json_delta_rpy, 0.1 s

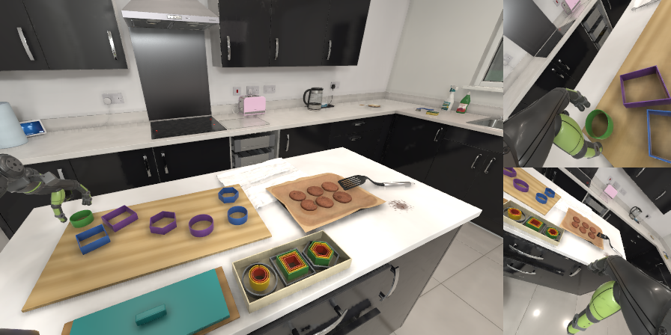R 449 -229 1198, 0 0 -100, 76 65 0, 96, tips 15 -12 123, 21 106 124, 4 106 125, -13 107 122, -28 104 102. L 268 808 1013, 0 0 -100, -91 -41 0, 68, tips 14 -5 124, 24 -89 126, 7 -89 125, -10 -40 66, -22 -39 59. Base. Camera 100 50 1441, 76 46 -46, 52 -86 0

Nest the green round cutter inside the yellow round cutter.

{"left": {"grip": 0.72}}
